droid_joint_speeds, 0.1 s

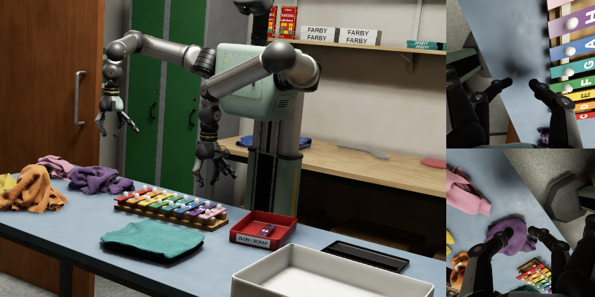R joints 119 68 -122 115 -81 8 -19, 448 -383 985, 0 0 -100, -90 43 0, 24, tips 0 -22 145, 23 102 129, 0 20 147, -23 102 129. L joints 104 25 -120 121 -63 2 -5, 402 110 896, -4 1 -100, 99 -13 -5, 28, tips 0 24 145, 23 -102 129, 0 -22 146, -23 -102 129. Torso joints 756. Base. Camera 1764 1395 1380, -73 -66 -19, -68 73 8

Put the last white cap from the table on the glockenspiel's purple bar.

[0.00, 0.00, 0.00, 0.01, 0.00, 0.00, 0.01, 0.81, 0.000, 0.000, 0.000, 0.000, 0.000, 0.000, 0.000, 0.000, 0.000, 0.000, 0.000, 0.000, -0.31, -0.24, -0.12, -0.13, 0.12, -0.27, -0.28, 0.78, 0.000, 0.000, 0.000, 0.000, 0.000, 0.000, 0.000, 0.000, 0.000, 0.000, 0.000, 0.000, 0.001, 0.000, 0.000, 0.00]
